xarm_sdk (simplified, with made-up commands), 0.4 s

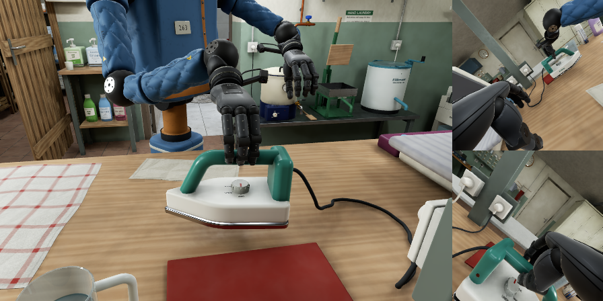R 603 -411 175, 23 -24 -94, 68 -66 33, 22, tips 17 26 123, 25 65 125, 6 63 124, -14 60 121. L 520 -9 196, 23 -23 -94, -67 67 -33, 68, tips 17 -4 123, 27 -89 125, 6 -89 124, -16 -89 121. Camera 851 -808 399, -53 73 -42, 81 59 0
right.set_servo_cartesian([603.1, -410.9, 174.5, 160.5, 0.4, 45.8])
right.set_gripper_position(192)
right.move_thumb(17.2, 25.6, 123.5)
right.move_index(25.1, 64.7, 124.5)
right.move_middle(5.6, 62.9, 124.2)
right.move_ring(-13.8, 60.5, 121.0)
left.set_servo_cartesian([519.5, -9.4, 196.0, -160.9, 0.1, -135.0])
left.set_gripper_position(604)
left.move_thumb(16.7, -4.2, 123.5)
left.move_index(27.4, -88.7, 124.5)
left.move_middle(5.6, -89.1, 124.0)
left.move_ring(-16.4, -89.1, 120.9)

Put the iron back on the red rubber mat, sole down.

right.set_servo_cartesian([678.0, -462.7, 178.4, 159.6, 0.0, 48.5])
right.set_gripper_position(57)
right.move_thumb(20.4, 59.9, 109.4)
right.move_index(23.2, 45.5, 117.5)
right.move_middle(5.6, 54.4, 120.3)
right.move_ring(-13.9, 55.7, 119.4)
left.set_servo_cartesian([519.3, -9.0, 196.0, -160.9, 0.0, -135.0])
left.set_gripper_position(608)
left.move_thumb(16.9, -4.3, 123.4)
left.move_index(27.4, -88.9, 124.5)
left.move_middle(5.6, -89.3, 124.0)
left.move_ring(-16.1, -89.0, 121.0)
